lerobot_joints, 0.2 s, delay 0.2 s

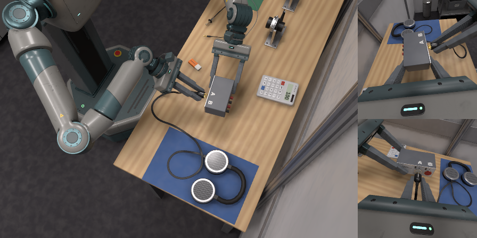R joints 68 39 -76 127 -152 86 -106, 662 -125 118, 76 12 -64, 15 -99 0, 23. L joints 79 23 -81 79 -76 51 -35, 729 -62 116, 12 -72 -68, -99 -16 0, 75. Torso joints 644. Camera 924 -605 1213, -24 30 -92, 88 46 -8
{"right_j1.pos": 68.1, "right_j2.pos": 38.8, "right_j3.pos": -75.8, "right_j4.pos": 127.3, "right_j5.pos": -152.3, "right_j6.pos": 86.3, "right_j7.pos": -106.3, "right_grip.pos": 18, "left_j1.pos": 79.0, "left_j2.pos": 23.2, "left_j3.pos": -80.8, "left_j4.pos": 78.6, "left_j5.pos": -76.4, "left_j6.pos": 51.3, "left_j7.pos": -34.9, "left_grip.pos": 58, "t1.pos": 643.7}

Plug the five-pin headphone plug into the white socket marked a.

{"right_j1.pos": 68.2, "right_j2.pos": 38.9, "right_j3.pos": -75.8, "right_j4.pos": 126.2, "right_j5.pos": -151.9, "right_j6.pos": 84.9, "right_j7.pos": -107.2, "right_grip.pos": 0, "left_j1.pos": 78.5, "left_j2.pos": 23.4, "left_j3.pos": -80.0, "left_j4.pos": 78.1, "left_j5.pos": -75.3, "left_j6.pos": 51.5, "left_j7.pos": -36.5, "left_grip.pos": 51, "t1.pos": 643.9}
